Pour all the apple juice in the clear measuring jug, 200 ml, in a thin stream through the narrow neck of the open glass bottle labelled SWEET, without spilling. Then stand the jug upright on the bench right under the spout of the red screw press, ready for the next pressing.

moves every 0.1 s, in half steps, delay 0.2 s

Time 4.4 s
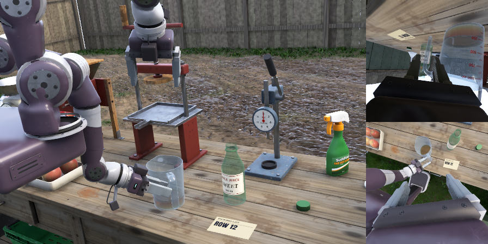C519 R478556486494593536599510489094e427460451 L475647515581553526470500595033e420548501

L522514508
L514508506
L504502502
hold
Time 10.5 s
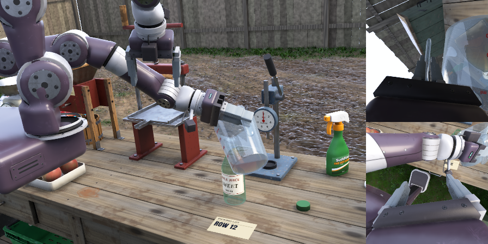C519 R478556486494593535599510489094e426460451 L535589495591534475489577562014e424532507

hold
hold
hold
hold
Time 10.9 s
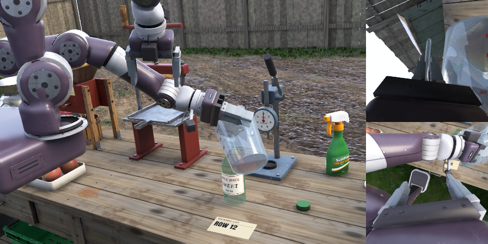C519 R478556486494593535599510489094e426460451 L535589494591534475489577562014e424532507

hold
hold
hold
hold
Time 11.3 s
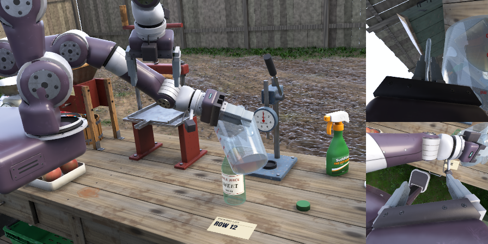C519 R478556486494593535599510489094e426460451 L535589495591534475489577562014e424532507

hold
hold
hold
hold
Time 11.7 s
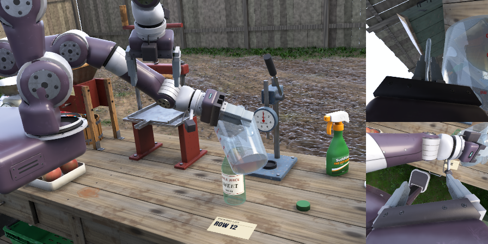C519 R478556486494593535599510489094e426460451 L535589494591534475489577562014e424532507

hold
hold
hold
hold
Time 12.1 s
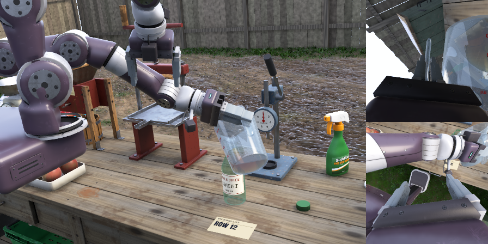C519 R478556486494593535599510489094e426460451 L535589494591534475489577562014e424532507

hold
hold
hold
hold
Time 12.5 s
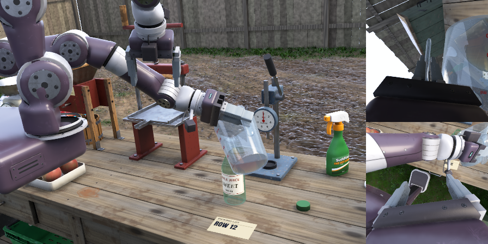C519 R478556486494593535599510489094e426460451 L535589495591534475489577562014e424532507

hold
hold
hold
hold
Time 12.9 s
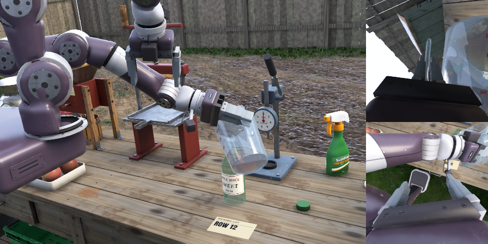C519 R478556486494593535599510489094e426460451 L535589495591534475489577562014e424532507

hold
hold
hold
hold
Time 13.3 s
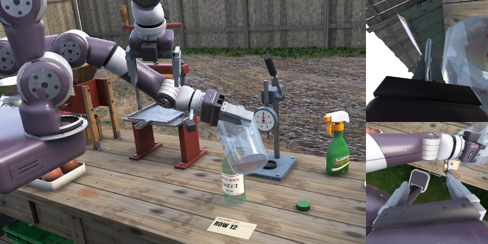C519 R478556486494593535599510489094e426460451 L535589495591534475489577562014e424532507

hold
hold
hold
hold
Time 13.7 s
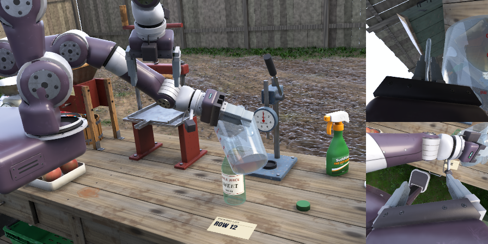C519 R478556486494593535599510489094e426460451 L535589494591534475489577562014e424532507

hold
hold
hold
hold
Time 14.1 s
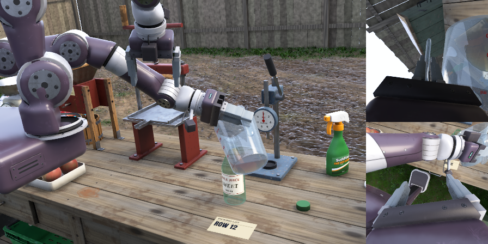C519 R478556486494593535599510489094e426460451 L535589494591534475489577562014e424532507

hold
hold
hold
hold
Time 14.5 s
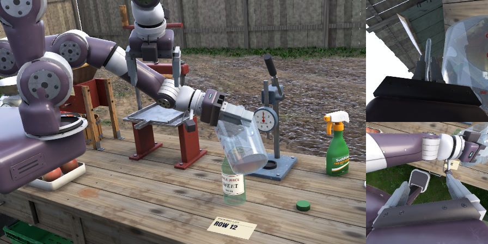C519 R478556486494593535599510489094e426460451 L535589494591534475489577562014e424532507

hold
hold
hold
hold
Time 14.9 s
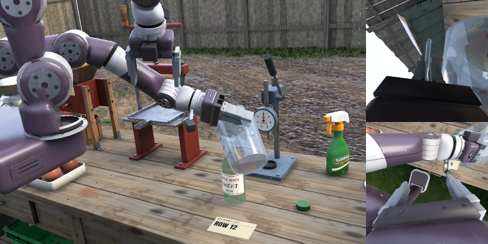C519 R478556486494593535599510489094e426460451 L535589495591534475489577562014e424532507

hold
hold
hold
hold
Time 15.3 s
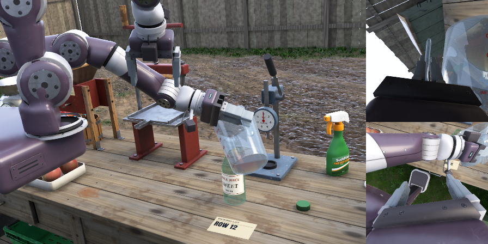C519 R478556486494593535599510489094e426460451 L535589495591534475489577562014e424532507

hold
hold
hold
hold
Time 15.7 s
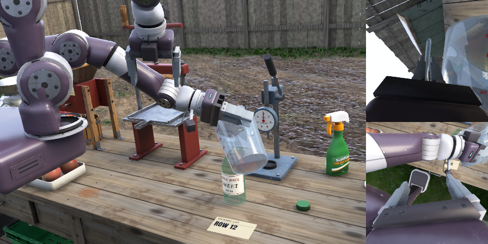C519 R478556486494593535599510489094e426460451 L535589495591534475489577562014e424532507

hold
hold
hold
hold
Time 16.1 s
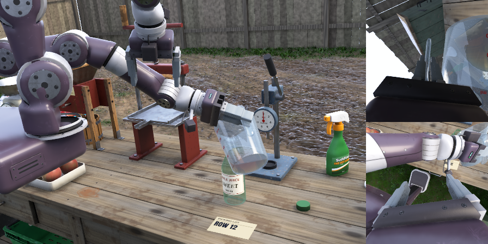C519 R478556486494593535599510489094e426460451 L535589495591534475489577562014e424532507

hold
hold
hold
hold
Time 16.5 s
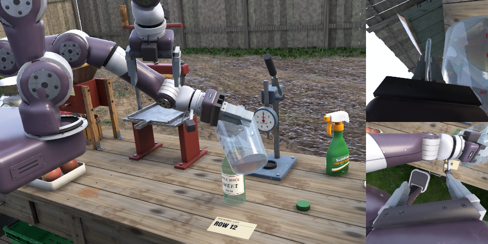C519 R478556486494593535599510489094e426460451 L535589494591534475489577562014e424532507

hold
hold
hold
hold
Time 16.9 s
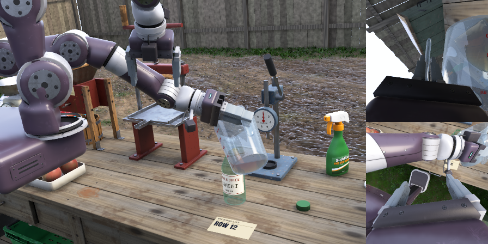C519 R478556486494593535599510489094e426460451 L535589494591534475489577562014e424532507

hold
hold
hold
hold
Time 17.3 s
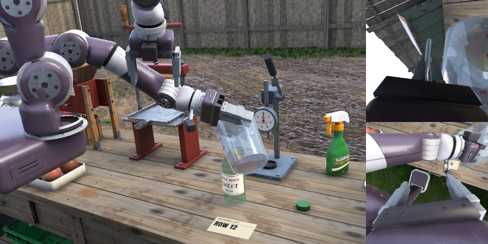C519 R478556486494593535599510489094e426460451 L535589494591534475489577562014e424532507

hold
hold
hold
hold
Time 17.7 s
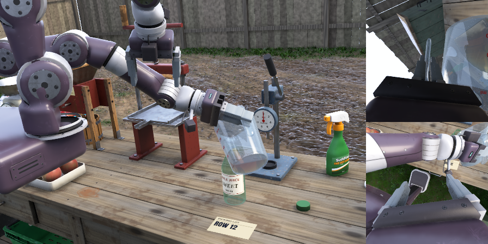C519 R478556486494593535599510489094e426460451 L535589494591534475489577562014e424532507

hold
hold
hold
hold
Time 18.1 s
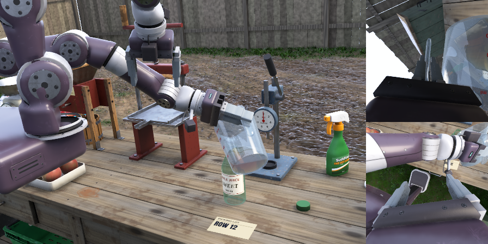C519 R478556486494593535599510489094e426460451 L535589495591534475489577562014e424532507

hold
hold
hold
hold
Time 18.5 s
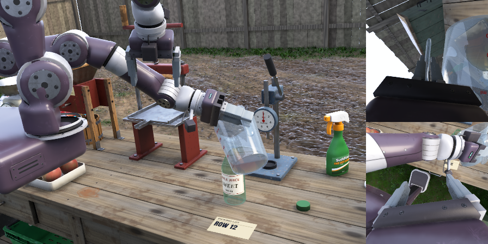C519 R478556486494593535599510489094e426460451 L535589495591534475489577562014e424532507

hold
hold
hold
hold
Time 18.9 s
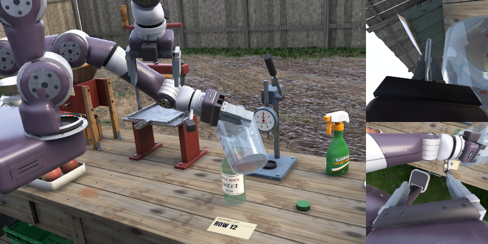C519 R478556486494593535599510489094e426460451 L535589495591534475489577562014e424532507

hold
hold
hold
hold
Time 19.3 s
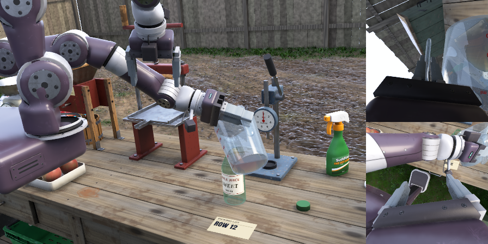C519 R478556486494593535599510489094e426460451 L535589495591534475489577562014e424532507

hold
hold
hold
hold
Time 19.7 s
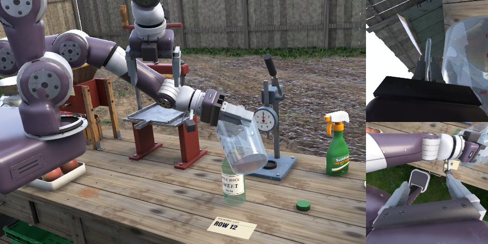C519 R478556486494593535599510489094e426460451 L535589495591534475489577562014e424532507

hold
hold
hold
hold
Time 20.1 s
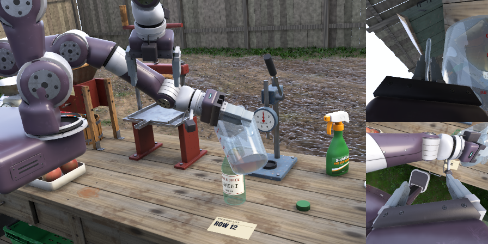C519 R478556486494593535599510489094e426460451 L535589494591534475489577562014e424532507

hold
hold
hold
hold
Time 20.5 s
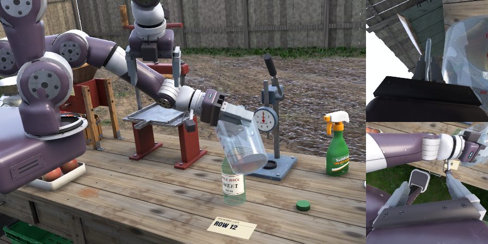C519 R478556486494593535599510489094e426460451 L535589495591534475489577562014e424532507

L496496500498500500500
L496498502496500498500
L496498504496500498500
L496500506494500498500
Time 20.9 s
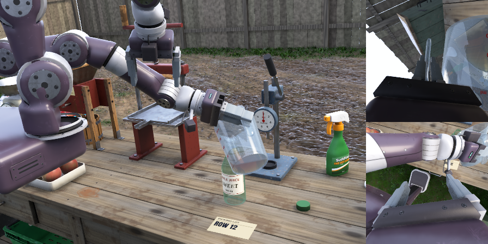C519 R478556486494593535599510489094e426460451 L535589495591533474489578561014e424533507

L498500506494500498500
L496500506496500498500
L496496506496500498500
L494496506494500500500
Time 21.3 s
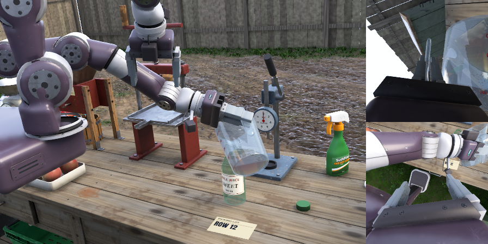C519 R478556486494593535599510489094e426460451 L535590496591531473490581558014e424535509

hold
L496494502498500498500
L496494502498500498500
L494494502
